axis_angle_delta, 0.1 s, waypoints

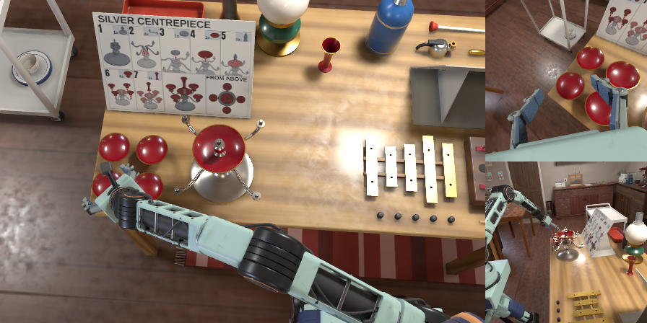R 368 700 117, 42 46 -78, 75 -66 1, 110. Base. Camera -19 340 1381, 35 1 -94, 5 -100 1

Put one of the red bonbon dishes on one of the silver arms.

position: -0.1 0.2 -0.4; rotation: -0.06 -0.85 0.53 0.8
base: 0.0 0.0 0.0
